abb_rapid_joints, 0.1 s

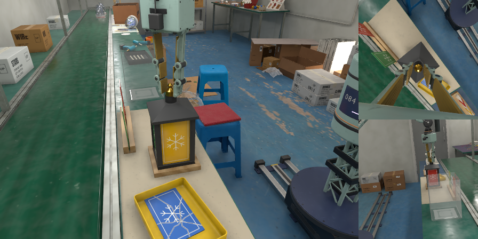R joints -4 46 81 0 53 -40, 930 60 275, 0 0 -100, -69 73 0, 39. Torso joints 160. Base. Camera 1063 739 551, -20 -85 -49, -97 24 -2
MoveAbsJ [-3.8,45.7,80.9,0.0,53.2,-39.7], vmax, fine, tool0;
g_MoveTo 38.9;
Set_torso [159.9];
Set_base [0.0,0.0,0.0];

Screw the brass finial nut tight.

MoveAbsJ [-3.8,45.7,80.9,0.1,53.3,-59.8], vmax, fine, tool0;
Set_base [0.0,0.2,0.0];
